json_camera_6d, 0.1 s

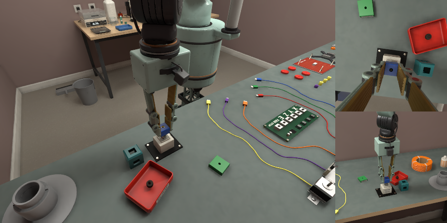R -15 44 540, 1 76 64, -84 36 -41, 32. Camera 487, -1 -77 -64
{"arm": {"position": [-0.015, 0.044, 0.540], "rotation": [0.545, 0.536, -0.644, -0.838, 0.356, -0.412], "gripper": 0.032}}

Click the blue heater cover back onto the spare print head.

{"arm": {"position": [-0.015, 0.055, 0.548], "rotation": [0.545, 0.536, -0.644, -0.838, 0.356, -0.412], "gripper": 0.021}}
